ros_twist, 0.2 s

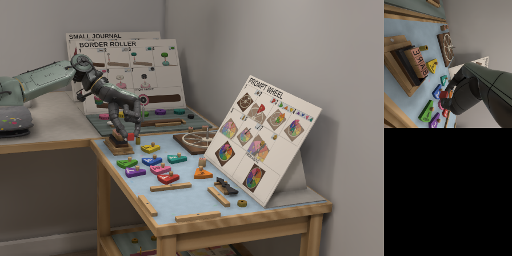R 572 82 86, 10 -65 -75, 99 15 1, 6, tips 19 38 148, 21 73 150, 8 54 76, -13 51 68. Base. Camera 226 -1812 690, 27 92 -29, 96 -27 4

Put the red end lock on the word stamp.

twist: {linear: {x: -0.053, y: 0.190, z: -0.017}, angular: {x: -0.03, y: 0.00, z: -0.11}}
gripper: {position: 0.000}
thumb: {thumb_x: 0.000, thumb_y: 0.000, thumb_z: 0.000}
index: {index_x: 0.000, index_y: 0.000, index_z: 0.000}
middle: {middle_x: 0.000, middle_y: 0.000, middle_z: 0.000}
ring: {ring_x: 0.000, ring_y: 0.000, ring_z: 0.000}
cmd_vel: {linear: {x: 0.000, y: 0.000}, angular: {z: 0.00}}
